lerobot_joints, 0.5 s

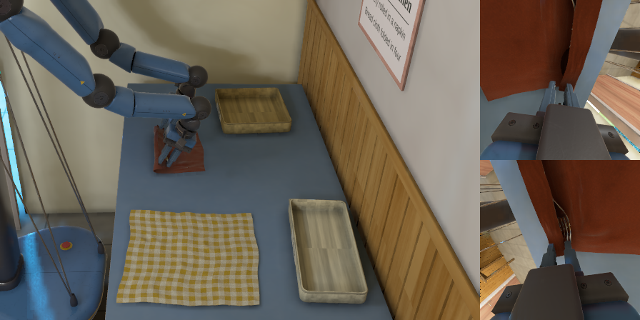R joints -15 32 46 8 -105 -74, 481 -75 38, -47 0 -88, 88 0 -47, 20. L joints -9 29 51 4 -108 -81, 482 137 37, -47 0 -88, -88 0 47, 20. Torso joints 762. Base. Camera 493 -1739 1201, 11 81 -57, 99 -10 6
{"right_j1.pos": -15.5, "right_j2.pos": 31.7, "right_j3.pos": 46.4, "right_j4.pos": 7.7, "right_j5.pos": -105.0, "right_j6.pos": -74.4, "right_grip.pos": 21, "left_j1.pos": -8.9, "left_j2.pos": 28.7, "left_j3.pos": 51.3, "left_j4.pos": 4.2, "left_j5.pos": -107.6, "left_j6.pos": -80.8, "left_grip.pos": 21, "t1.pos": 762.4, "forward.pos": 0.0, "left.pos": 0.0, "turn_left.pos": 0.0}

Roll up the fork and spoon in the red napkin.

{"right_j1.pos": -15.3, "right_j2.pos": 33.4, "right_j3.pos": 43.5, "right_j4.pos": 7.5, "right_j5.pos": -103.9, "right_j6.pos": -74.7, "right_grip.pos": 21, "left_j1.pos": -8.9, "left_j2.pos": 30.0, "left_j3.pos": 49.5, "left_j4.pos": 4.2, "left_j5.pos": -107.2, "left_j6.pos": -80.9, "left_grip.pos": 21, "t1.pos": 762.4, "forward.pos": 0.1, "left.pos": 0.2, "turn_left.pos": 0.0}
